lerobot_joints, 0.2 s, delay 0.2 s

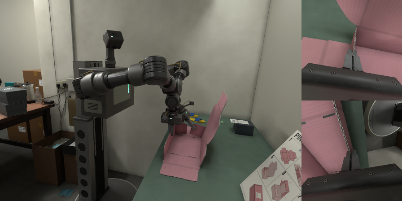R joints 107 7 -113 107 -57 9 98, 456 -18 74, -1 15 -99, -100 -5 0, 3. L joints 105 13 -122 118 -70 -40 17, 565 141 71, 66 3 -75, 3 -100 -1, 3. Torso joints 657. Base. Camera 663 -970 493, -33 92 -23, 94 34 3
{"right_j1.pos": 107.0, "right_j2.pos": 7.2, "right_j3.pos": -112.5, "right_j4.pos": 107.4, "right_j5.pos": -57.2, "right_j6.pos": 9.5, "right_j7.pos": 97.7, "right_grip.pos": 2, "left_j1.pos": 104.8, "left_j2.pos": 13.2, "left_j3.pos": -121.6, "left_j4.pos": 118.3, "left_j5.pos": -70.0, "left_j6.pos": -39.6, "left_j7.pos": 16.9, "left_grip.pos": 3, "t1.pos": 657.4, "forward.pos": 0.0, "left.pos": 0.0, "turn_left.pos": 0.0}

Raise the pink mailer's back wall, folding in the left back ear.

{"right_j1.pos": 106.2, "right_j2.pos": 6.8, "right_j3.pos": -113.1, "right_j4.pos": 106.3, "right_j5.pos": -56.9, "right_j6.pos": 9.2, "right_j7.pos": 97.2, "right_grip.pos": 1, "left_j1.pos": 102.5, "left_j2.pos": 13.1, "left_j3.pos": -122.2, "left_j4.pos": 118.6, "left_j5.pos": -68.9, "left_j6.pos": -41.1, "left_j7.pos": 16.1, "left_grip.pos": 0, "t1.pos": 655.8, "forward.pos": 0.1, "left.pos": 0.0, "turn_left.pos": 0.0}
